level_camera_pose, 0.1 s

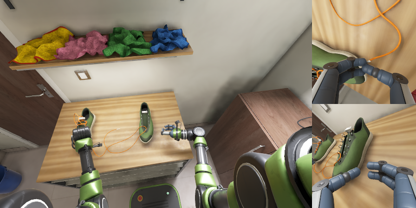R 53 824 405, -68 50 54, 73 42 53, 13, tips 0 -16 129, 12 14 131, -12 14 131. L -432 854 283, -29 90 33, 12 38 -92, 0, tips 0 5 128, 12 -4 131, -12 -3 130. Base. Camera 1785, 0 80 60, 100 0 0
R513706351432550554573542553013t500500500i500500500m500500500 L392714321471590533512538408000t500500500i500500500m500500500 B500500500

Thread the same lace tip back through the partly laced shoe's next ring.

L403715330479594527470520407000t500498499i500503498m500502499
